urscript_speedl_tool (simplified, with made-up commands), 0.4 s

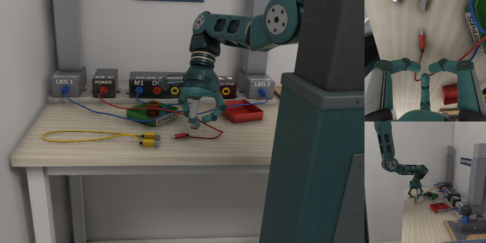R 58 373 898, 3 99 10, 29 -11 95, 18, tips 0 -19 134, 14 8 133, -14 8 133. Base. Camera 1189, 2 38 93, 100 -4 0

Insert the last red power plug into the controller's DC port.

speedl(in_tool([0.013, -0.010, 0.009, 0.05, 0.00, 0.00]), a=5)
rq_move(212)
set_thumb([0.000, -0.021, 0.014])
set_index([0.030, 0.019, 0.023])
set_middle([-0.030, 0.019, 0.023])
set_base([0.000, 0.000, 0.000])
